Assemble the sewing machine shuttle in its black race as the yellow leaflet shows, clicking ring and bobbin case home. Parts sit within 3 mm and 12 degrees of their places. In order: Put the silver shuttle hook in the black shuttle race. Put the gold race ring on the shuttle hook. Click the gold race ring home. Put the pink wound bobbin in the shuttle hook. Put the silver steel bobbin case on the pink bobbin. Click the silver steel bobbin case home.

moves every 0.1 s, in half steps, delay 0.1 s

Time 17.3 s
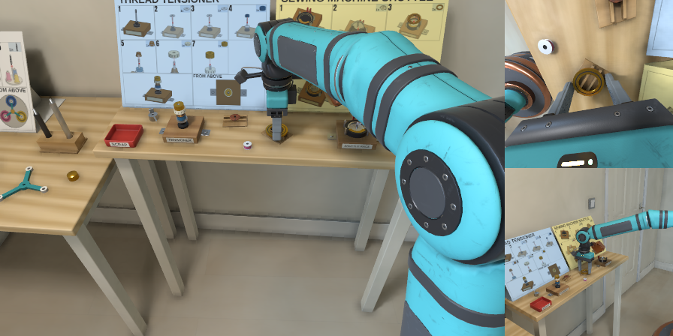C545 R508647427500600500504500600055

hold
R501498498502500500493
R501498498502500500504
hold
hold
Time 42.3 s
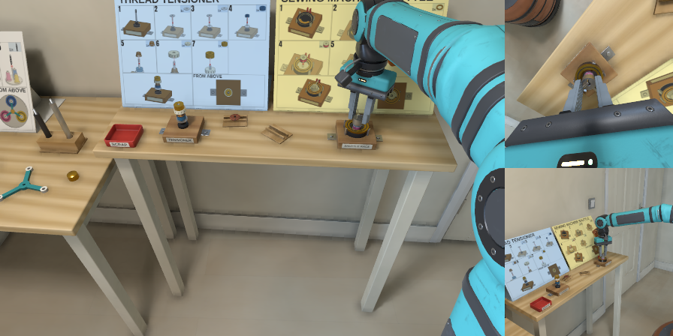C545 R556636421500600500420500560024

R500504498
R500506498500498502500
R500508498
R501508498
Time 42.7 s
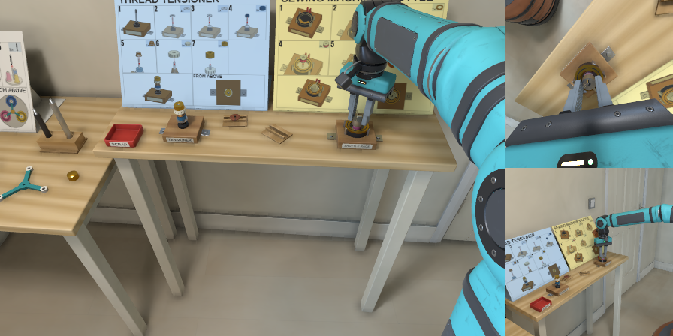C545 R556637421500600500419500559024

R500510498
R500508498
R500508498
hold
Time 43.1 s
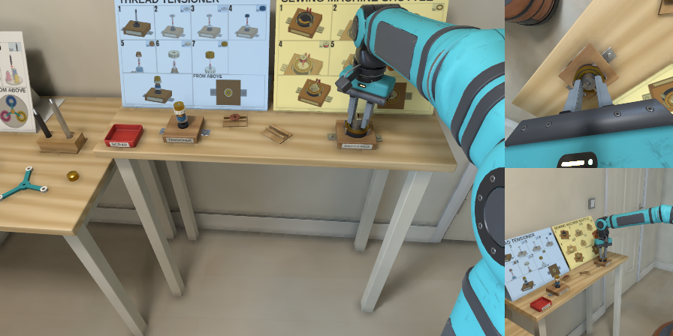C545 R556639421499600500419499559024

hold
hold
R500498498500500500510
R500498498500500500507
hold
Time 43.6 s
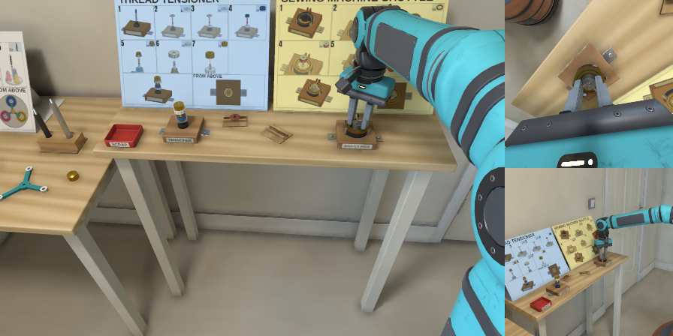C545 R556640421499600500419499559024

hold
R500496500500498500500
R500488498500486500500
R500480498500472500500
R500480498502448500500
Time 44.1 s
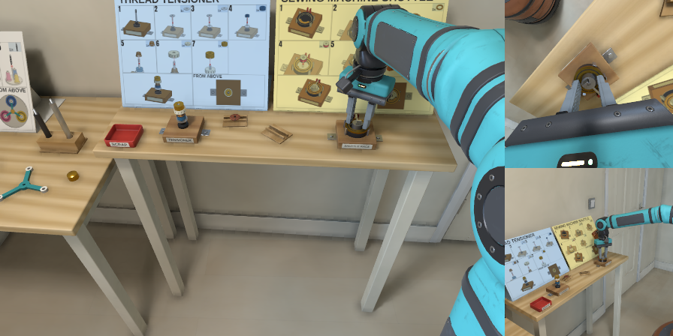C545 R556639421499600500417499555031

R500486498502430500500
R500494498500432500500
R500496498500448500485
R501498498500470500500
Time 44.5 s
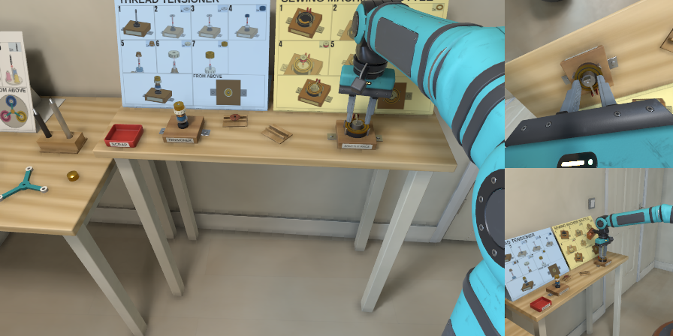C545 R556637421500600500403500524031

hold
hold
R500498498
R500504498
R500512498
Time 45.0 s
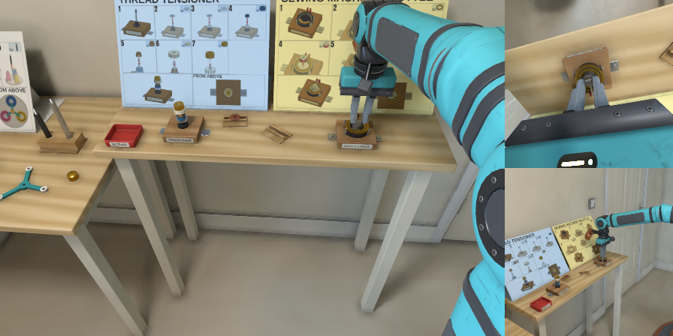C545 R556637421500600500401500511016

R500522498
R500528498
R500532498
R500538498
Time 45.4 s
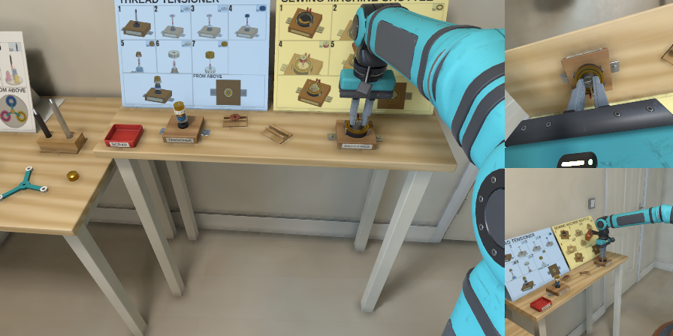C545 R556638421500600501401500511016

R500540498
R500538498
R500530498
R500518498
R500508498
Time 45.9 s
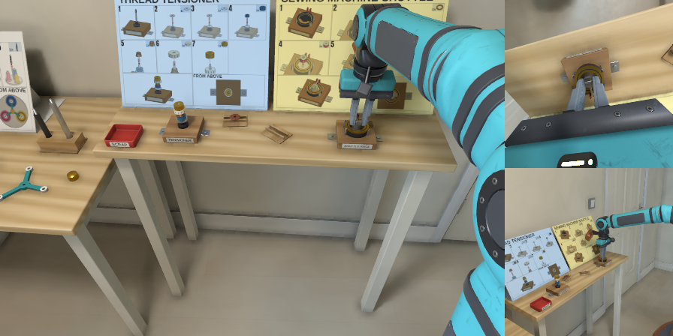C545 R556638421500600501401500511016

R500498498498500500484
R500496498500500500500
hold
hold
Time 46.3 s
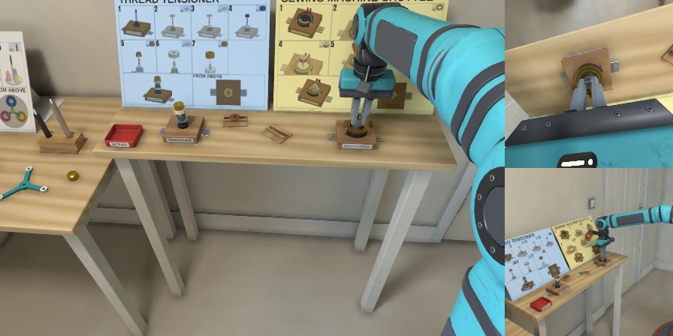C545 R556638421500600500401500511011

hold
R500496498
R500494498
hold
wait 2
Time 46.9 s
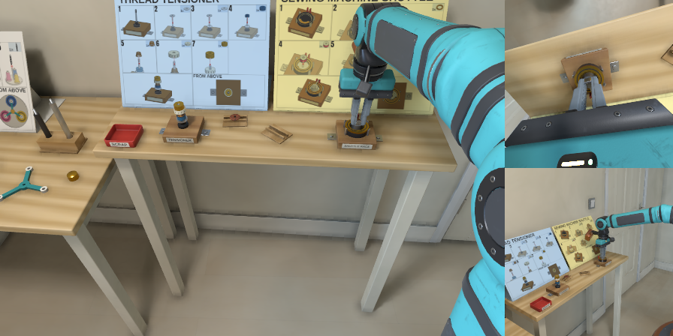C545 R556638421500600500401500511011

R500496498500500500515
hold
hold
hold
R500490498500500500534
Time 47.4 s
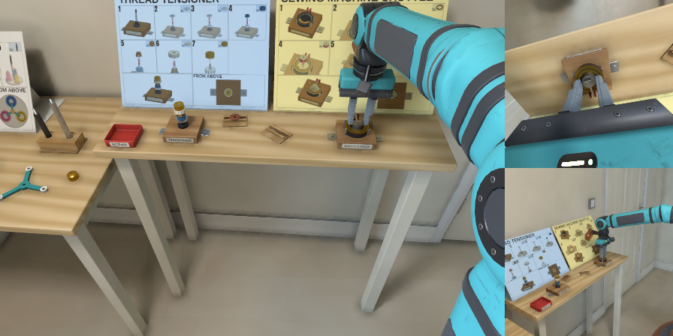C545 R556638421500600500401500511026

R500474498
R500450498
R500422498
R500412500
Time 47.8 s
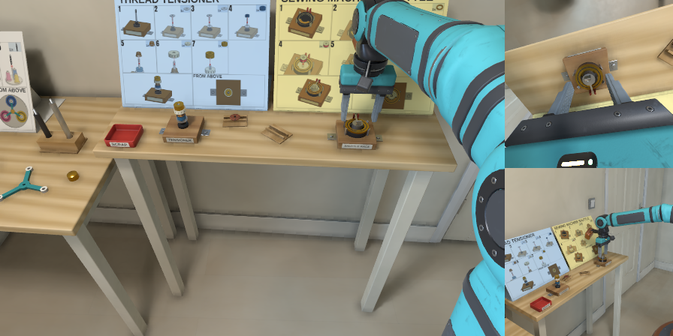C545 R556634421500600500401500511060

R500424498
R500452498
R500476498
hold
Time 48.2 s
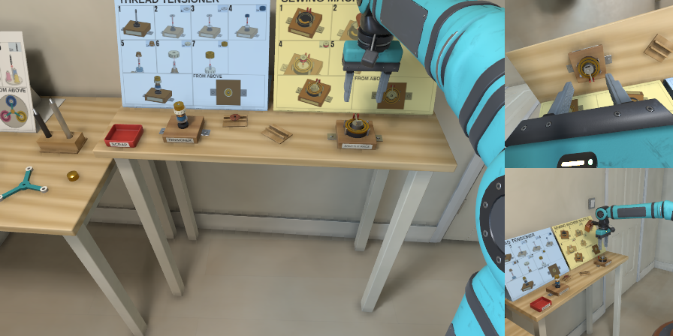C545 R556621421500600500401500511060

hold
hold
hold
hold
